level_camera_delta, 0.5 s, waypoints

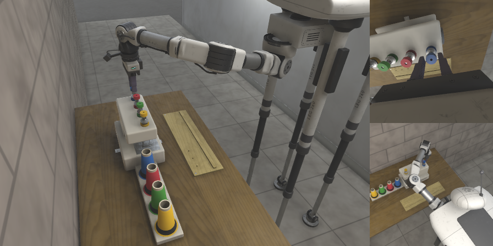R -213 532 1003, -1 100 0, -36 0 93, 33. Base. Camera 775, 0 58 81, 100 0 0

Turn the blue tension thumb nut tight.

R500499501501375500500 B500500500
